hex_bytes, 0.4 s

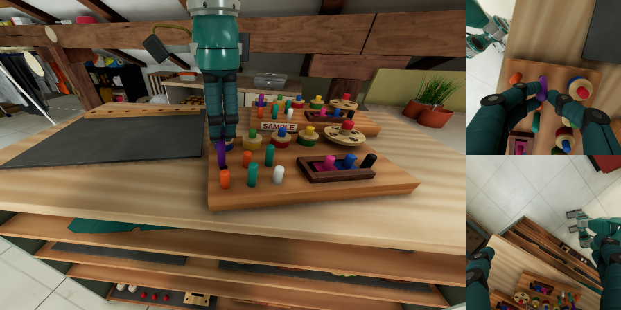R 386 -98 -123, 0 100 0, -85 0 -53, 126, tips 0 -75 146, 12 74 147, -12 74 147. L -21 125 243, 0 100 0, -19 0 98, 6, tips 0 13 145, 12 -10 146, -12 -10 146. Base. Head 46 36. Camera 237, 0 59 81, 100 0 0

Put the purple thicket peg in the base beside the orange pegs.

8008008008008008000008008008008008008008008008007E87F98228288077FFFFF8007ED7FD80080F7FF800800800800800800800800
